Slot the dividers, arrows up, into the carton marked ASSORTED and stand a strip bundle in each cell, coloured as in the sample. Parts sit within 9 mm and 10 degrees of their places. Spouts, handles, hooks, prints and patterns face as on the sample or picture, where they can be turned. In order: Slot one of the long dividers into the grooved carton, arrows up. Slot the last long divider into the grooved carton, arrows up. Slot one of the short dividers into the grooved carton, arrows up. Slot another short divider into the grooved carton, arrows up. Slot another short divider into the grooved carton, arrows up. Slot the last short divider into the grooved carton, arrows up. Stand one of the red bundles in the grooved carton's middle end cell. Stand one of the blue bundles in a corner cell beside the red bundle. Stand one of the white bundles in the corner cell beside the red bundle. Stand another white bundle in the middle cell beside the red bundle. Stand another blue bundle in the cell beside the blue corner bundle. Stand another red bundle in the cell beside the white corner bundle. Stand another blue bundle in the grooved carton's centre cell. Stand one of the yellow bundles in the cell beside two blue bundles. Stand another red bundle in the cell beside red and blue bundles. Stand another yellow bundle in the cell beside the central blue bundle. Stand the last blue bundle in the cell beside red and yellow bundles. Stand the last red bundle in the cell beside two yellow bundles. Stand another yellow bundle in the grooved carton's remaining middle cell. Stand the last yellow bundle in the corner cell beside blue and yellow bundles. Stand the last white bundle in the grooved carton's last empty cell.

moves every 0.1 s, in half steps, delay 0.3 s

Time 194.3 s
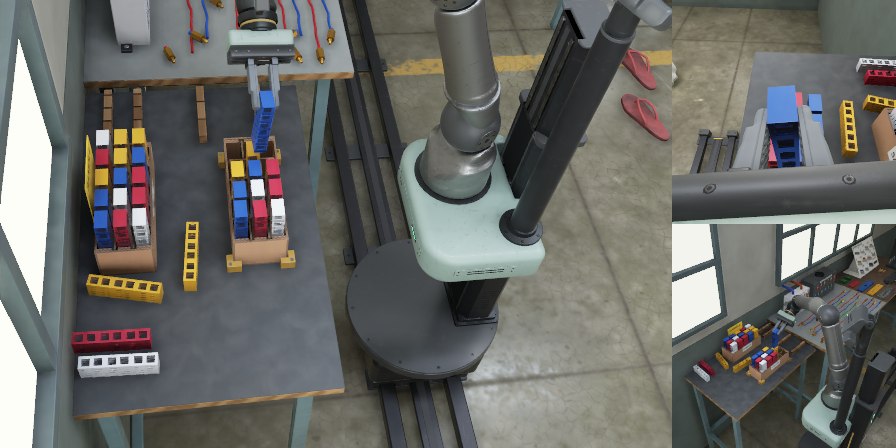C554 R500753489513546412402494483022e568691505

hold
hold
R500528500
R500556500
R500568500
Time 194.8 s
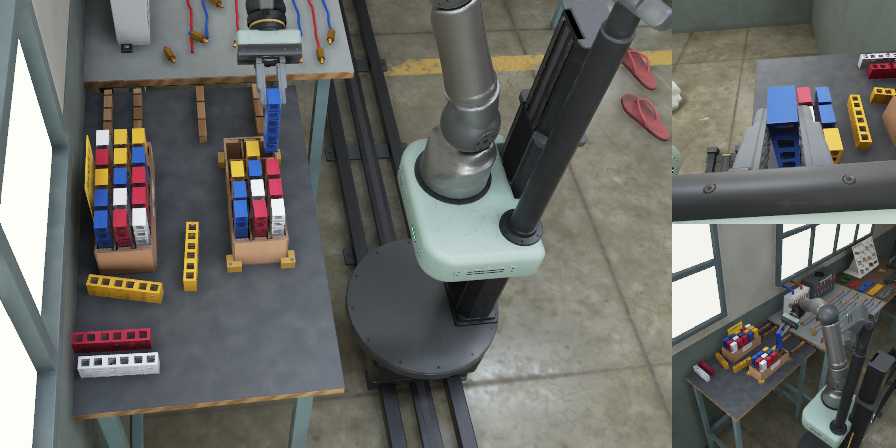C554 R501755492511542410401498487022e567691506

R500566500
R500554500e465518485
R499542502
R502546501
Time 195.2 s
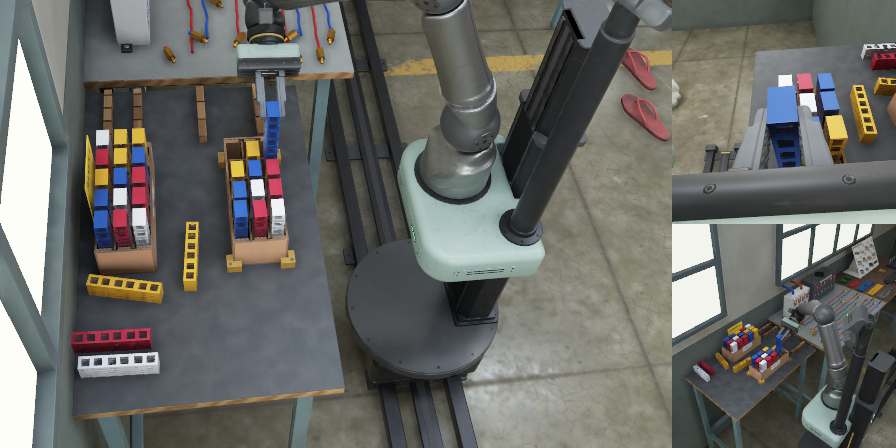C554 R502767492511542410401498486022e559695504

R502554501
R500556500
R500552500
R500542500
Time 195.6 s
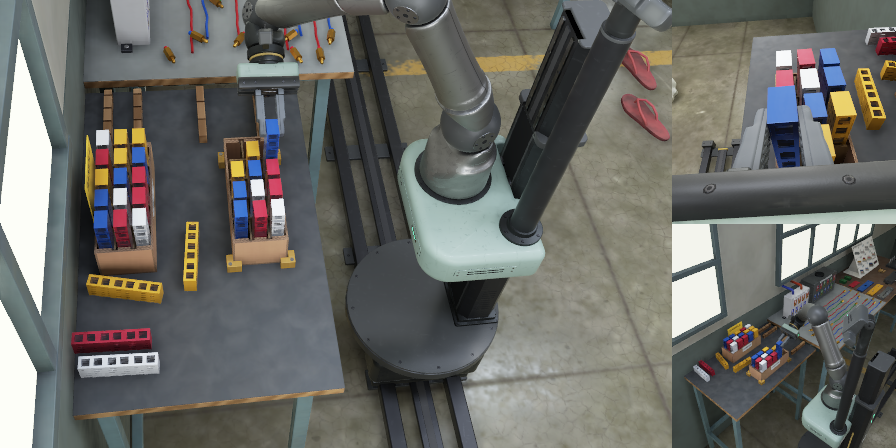C554 R502778492511542410401498486022e552699501

R500530500
R500516500
hold
hold
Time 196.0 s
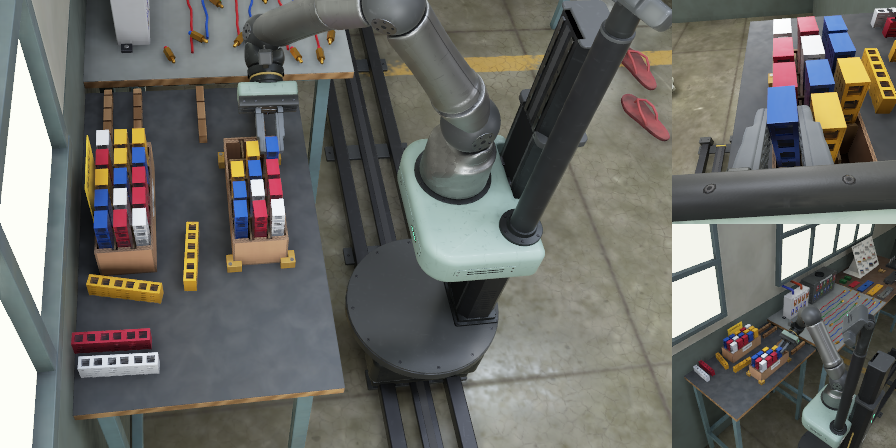C554 R502788492511542410401498487022e545703500

hold
R500500500500500500500
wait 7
R500500500500500500510
R500500500500500500504
R500494500
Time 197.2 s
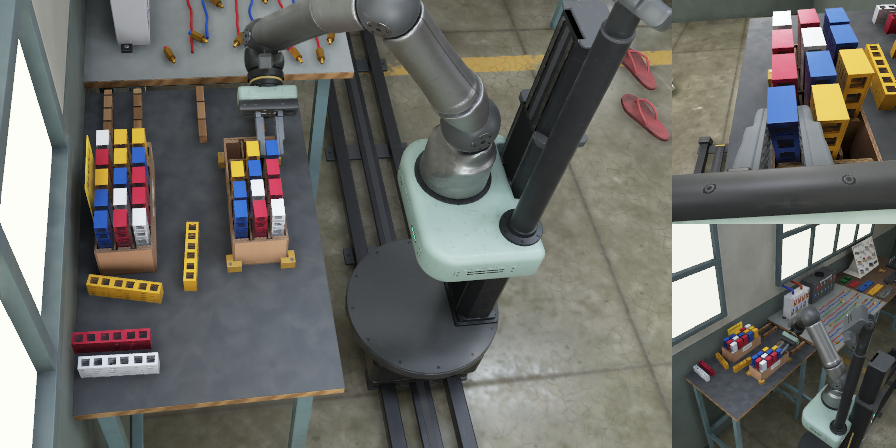C554 R502789492511542410401498486022e545703500

R499472502502500499500
R499446504
R499420504500500500500
R499406498501498502500
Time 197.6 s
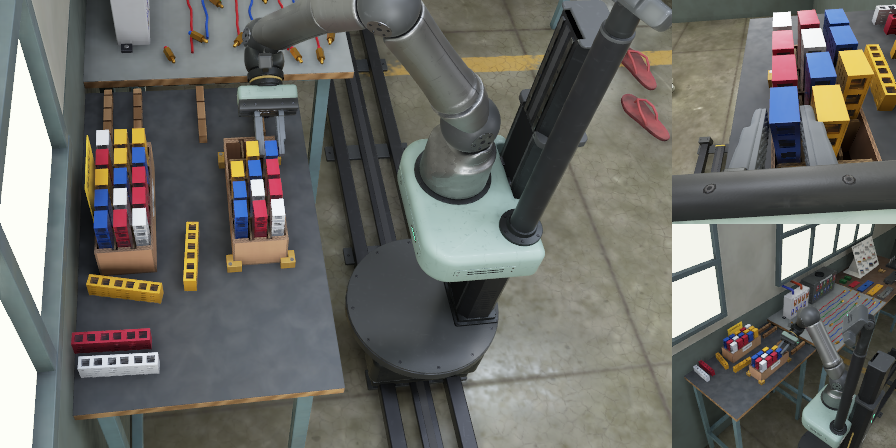C554 R502786492512542410401498486026e547702501

R491420481508492510500
R481448462512486516505
R476476450515482521500
R472492447517480523500
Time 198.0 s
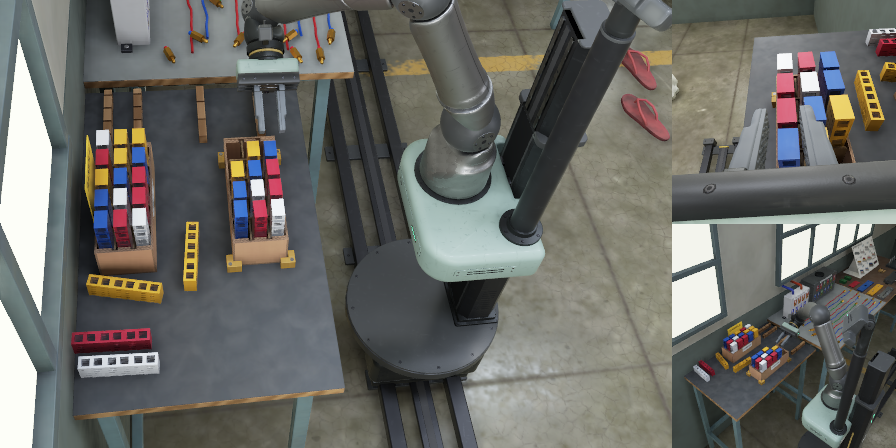C554 R501768491512545412401495484026e560695504

R471498445519480524500e507502475
R471498445519480524500
R471498447519480524500
R469500446519480524500
